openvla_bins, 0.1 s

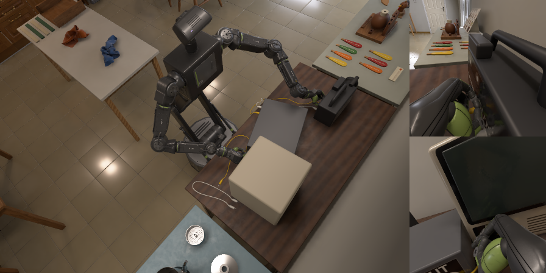R 253 90 1554, 82 -17 55, 52 62 -59, 0, tips 21 44 80, 18 48 125, 6 44 75, -10 41 66, -22 39 60. L 730 -203 1653, 58 70 41, -65 70 -29, 0, tips 17 -38 105, 20 -49 105, 7 -45 61, -10 -43 55, -22 -42 50. Base. Camera 1501, -14 -48 -87

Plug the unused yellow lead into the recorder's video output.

128 128 128 128 128 128 0 128 128 128 128 128 128 128 128 128 128 128 128 128 128 128 132 128 127 128 131 130 0 128 128 128 128 128 128 128 128 128 128 128 128 128 129 130 128 128 128
